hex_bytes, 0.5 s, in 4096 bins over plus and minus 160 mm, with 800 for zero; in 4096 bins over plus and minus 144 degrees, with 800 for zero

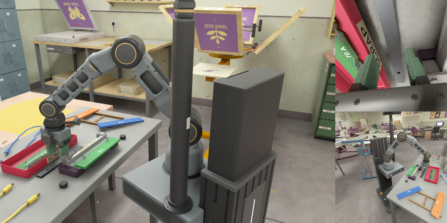R -406 541 926, -5 100 1, 92 5 -38, 47. Base. Camera 586, 0 37 93, 100 -1 0

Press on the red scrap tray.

7E97877158397FA801A878008007FF
